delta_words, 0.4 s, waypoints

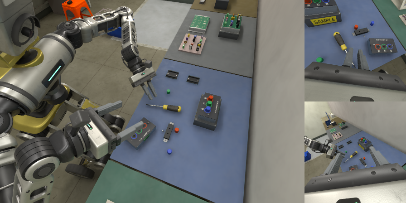R -82 371 223, 69 34 63, 68 -1 -74, 81. L -25 588 452, 43 68 -59, -81 0 -59, 14. Base. Camera 1382, -4 81 58, 100 4 0

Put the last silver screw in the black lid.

R right 18 down 52 away 23 tipnear 12 ccw 21 tipleft 9 close 21 L right 9 up 2 away 50 tipnear 1 ccw 1 B500500500
